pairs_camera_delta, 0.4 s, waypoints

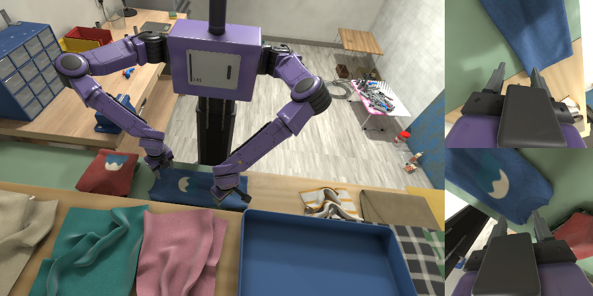R -238 93 938, -1 58 82, -73 55 -40, 55. L 5 188 883, -3 52 85, 73 -57 37, 55. Base. Camera 1686, 6 -65 -76

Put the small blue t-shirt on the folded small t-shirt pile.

R: position x=+48 y=-18 z=+23 rotation rx=-4.5 ry=+12.2 rz=+15.6 grip=+4 | L: position x=-40 y=-8 z=+7 rotation rx=-1.9 ry=+10.3 rz=+16.7 grip=+4 | base forward=+0 left=+0 turn_left=+0.0
